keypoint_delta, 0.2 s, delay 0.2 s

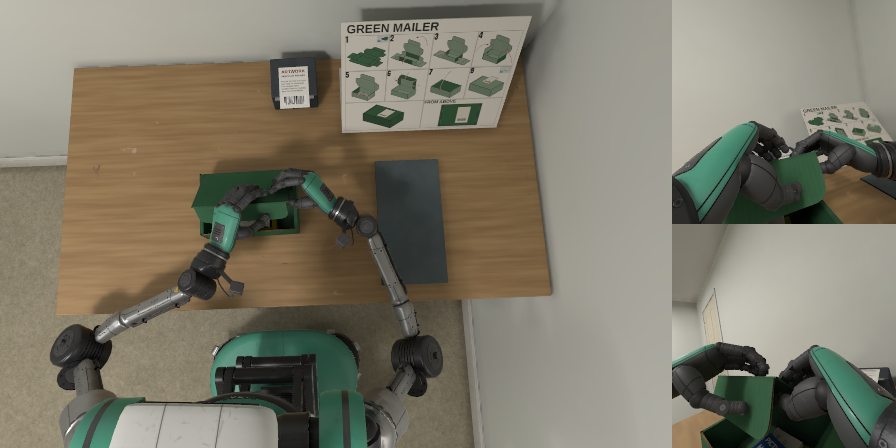R -137 981 253, -95 32 1, -20 -60 77, 3, tips 15 38 124, 21 54 125, 3 56 124, -12 58 120, -27 59 108. L -164 962 218, 62 57 55, 6 66 -75, 45, tips 18 -16 124, 21 -77 126, 4 -77 125, -13 -77 121, -27 -79 109. Base. Camera 1928, 0 98 18, 100 0 0

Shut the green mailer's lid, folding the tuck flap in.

R499505499499500501500505493t510528486i499489495m501490494r500498499l500500500 L500505500500503500499495505t495503500i500500500m500500500r500500500l500500500 B500500500
